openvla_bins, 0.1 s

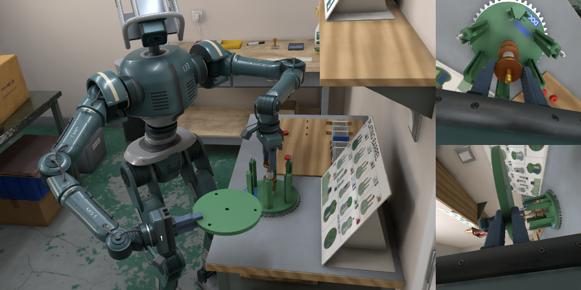R -52 198 1107, 92 -24 30, 6 86 50, 12. L 170 57 1379, 8 86 50, -26 -47 85, 41. Base. Camera 905, -8 -86 -50

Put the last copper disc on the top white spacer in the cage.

128 128 128 128 128 128 1 128 132 130 128 128 128 73 128 128 128
